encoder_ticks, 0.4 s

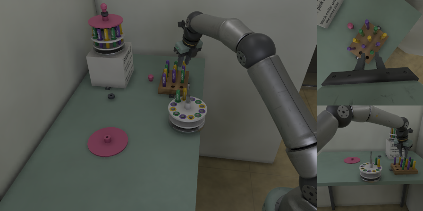R joints 49 46 -16 59 16 58 -14, 449 -601 142, 21 -25 -95, -76 -64 0, 28. Torso joints 464. Base. Camera 378 486 767, 13 -77 -62, -99 -16 -2
2602,2570,1871,2720,2231,2706,1884,28,464,0,0,2048

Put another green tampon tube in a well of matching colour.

2613,2603,1883,2744,2243,2640,1867,28,464,0,0,2048
